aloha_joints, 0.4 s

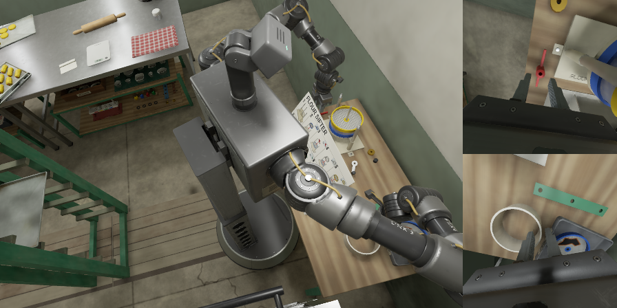R joints 90 66 -124 130 -62 -21 43, 335 -399 95, 0 0 -100, 96 26 0, 22. L joints 90 18 -123 97 -57 -4 -27, 506 161 75, 0 0 -100, -26 -97 0, 36. Torso joints 881. Base. Camera -109 -432 1154, 10 48 -87, 87 -46 -15
[1.573, 0.308, -2.141, 1.695, -1.003, -0.073, -0.466, 0.32, 1.576, 1.146, -2.173, 2.266, -1.082, -0.375, 0.759, 0.20, 0.881, 0.000, 0.000, 0.000]

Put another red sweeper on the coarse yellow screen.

[1.513, 0.281, -2.187, 1.622, -0.939, -0.094, -0.494, 0.32, 1.582, 1.147, -2.172, 2.272, -1.088, -0.373, 0.765, 0.20, 0.879, 0.000, 0.000, 0.000]
